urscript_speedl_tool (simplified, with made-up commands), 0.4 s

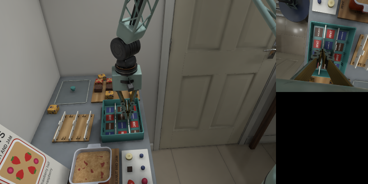R -47 626 676, 0 100 0, -99 0 -11, 3. Camera 677, 0 59 81, 100 0 0

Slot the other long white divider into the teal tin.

speedl(in_tool([0.001, 0.001, 0.036, 0.00, 0.00, 0.00]), a=5)
rq_move(255)
